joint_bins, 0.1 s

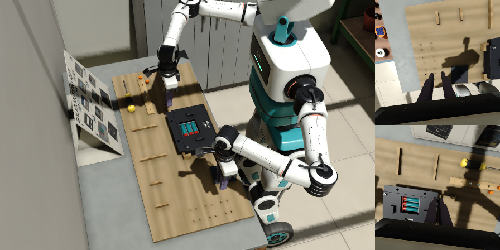R joints 96 23 -95 90 -84 87 62, 481 -76 978, 0 0 -100, 8 -100 0, 8. L joints 87 78 -82 120 -88 95 47, 368 353 984, 0 0 -100, 7 -100 0, 23. Torso joints 393. Base. Camera 665 1165 2312, -13 -63 -76, -98 20 0

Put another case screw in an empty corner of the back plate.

128 120 129 133 128 127 141 14 128 128 128 128 128 128 128 46 128 128 128 128
